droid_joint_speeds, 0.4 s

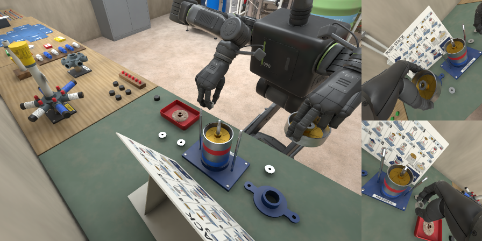R joints 122 18 -91 109 -106 85 -94, 472 30 170, 0 0 -100, 99 13 0, 13, tips 15 34 124, 24 62 125, 6 61 125, -10 41 57, -22 41 51. L joints 138 76 -89 126 91 -91 50, 405 299 244, 0 0 -100, -100 2 0, 84, tips 15 2 125, 23 -99 126, 6 -96 126, -10 -43 56, -22 -42 50. Torso joints 178. Camera 818 417 583, -36 -63 -69, -84 54 -5

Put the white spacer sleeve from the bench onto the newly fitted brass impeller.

[0.13, -0.41, 0.16, -0.78, 0.19, -0.01, -0.53, 1.00, 0.000, 0.000, 0.000, 0.000, 0.000, 0.000, 0.000, 0.000, 0.000, -0.002, 0.004, -0.004, -0.001, 0.004, -0.004, 0.00, 0.00, 0.00, 0.00, 0.00, 0.00, 0.00, 0.28, 0.000, 0.000, 0.000, 0.000, 0.000, 0.000, 0.000, 0.000, 0.000, 0.000, 0.000, 0.000, 0.000, 0.000, 0.000, 0.000]
